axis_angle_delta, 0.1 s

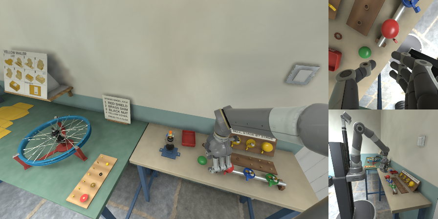R 427 14 117, -6 -4 -100, -89 -44 7, 39, tips 0 -32 175, 30 30 177, 0 30 178, -30 30 178. Base. Camera 24 176 735, 76 17 -62, 22 -98 0

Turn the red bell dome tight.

position: 0.3 -0.3 0.6; rotation: 0.20 -0.98 -0.05 0.9; thumb: 0.0 0.0 0.0; index: 0.0 0.0 0.0; middle: 0.0 0.0 0.0; ring: 0.0 -0.1 0.0
base: 0.0 0.0 0.0
